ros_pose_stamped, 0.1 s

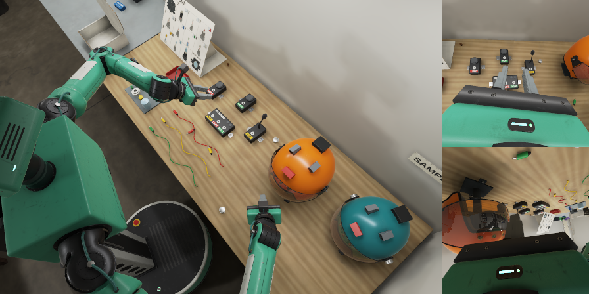R 574 -202 172, 36 69 -63, -90 44 -3, 0. L 575 248 300, 76 0 -65, 0 -100 0, 33. Base. Camera 412 -460 1205, 10 45 -89, 89 -44 -12
right_pose: {position: {x: 0.5744, y: -0.2023, z: 0.1724}, orientation: {x: -0.485, y: 0.762, z: 0.216, w: 0.371}}
right_gripper: {position: 0.0000}
left_pose: {position: {x: 0.5754, y: 0.2477, z: 0.2999}, orientation: {x: 0.908, y: 0.001, z: 0.419, w: 0.001}}
left_gripper: {position: 0.0328}
base: {forward: 0.0000, left: 0.0000, turn_left: 0.000}

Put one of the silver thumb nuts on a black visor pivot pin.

right_pose: {position: {x: 0.5704, y: -0.1929, z: 0.1691}, orientation: {x: -0.511, y: 0.736, z: 0.210, w: 0.392}}
left_pose: {position: {x: 0.5756, y: 0.2478, z: 0.2998}, orientation: {x: 0.908, y: 0.001, z: 0.418, w: 0.001}}
base: {forward: 0.0003, left: 0.0000, turn_left: 0.001}
